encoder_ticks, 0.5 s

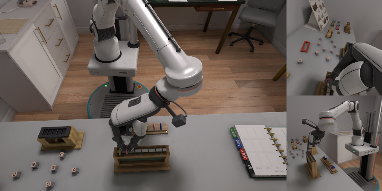R joints -33 37 72 -75 103 110, 699 201 159, 34 -8 -94, -6 -100 6, 0, tips 21 56 176, 23 76 178, 9 64 89, -14 60 79, -31 59 72. Torso joints 437. Camera 888 264 657, -63 -3 -78, -4 100 0
1670,2466,2871,1191,3222,3301,0,21,56,176,23,76,178,9,64,89,-14,60,79,-31,59,72,437

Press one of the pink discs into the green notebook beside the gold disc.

1670,2471,2877,1195,3211,3313,0,22,66,174,25,66,175,9,64,89,-14,61,79,-30,59,72,437
